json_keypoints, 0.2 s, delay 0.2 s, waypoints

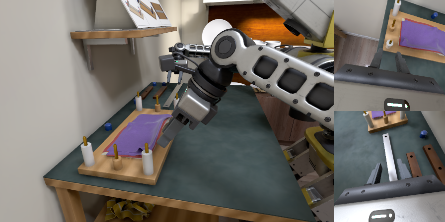R 542 -235 77, 1 77 -64, 100 0 1, 43. L 430 373 125, 57 0 -82, 0 -100 0, 36. Base. Camera 335 738 342, 23 -89 -39, -97 -23 -3
{"right": {"points": [541.3, -327.7, 152.9, 510.2, -235.0, 76.5, 573.7, -235.1, 76.8]}, "left": {"points": [361.4, 372.5, 223.3, 430.5, 344.6, 125.1, 430.3, 400.5, 125.0]}, "base": [0.0, 0.0, 0.000]}

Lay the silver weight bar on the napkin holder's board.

{"right": {"points": [540.6, -335.4, 141.3, 508.5, -243.4, 64.4, 572.0, -243.1, 64.5]}, "left": {"points": [361.8, 372.4, 223.0, 430.7, 344.4, 124.8, 430.5, 400.3, 124.7]}, "base": [0.1, 0.0, 0.000]}
